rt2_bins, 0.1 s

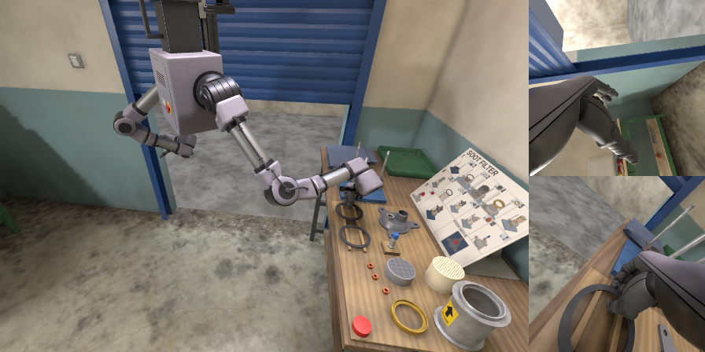R 495 -436 878, 3 4 -100, 64 77 5, 23, tips 15 28 125, 22 66 125, 5 66 126, -11 40 66, -27 38 60. L -87 463 889, -83 26 -49, -21 -96 -16, 96, tips 15 12 123, 26 -105 124, 5 -106 125, -16 -106 122, -40 -102 103. Base. Camera -248 -934 1543, 45 71 -54, 85 -52 1

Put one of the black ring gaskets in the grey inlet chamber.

0 128 129 129 128 127 129 194 128 128 128 128 128 128 128 128 128 128 128 128 128 128 128 128 128 128 128 128 128 0 128 128 128 128 128 128 128 128 128 128 128 128 128 128 128 128 128 128
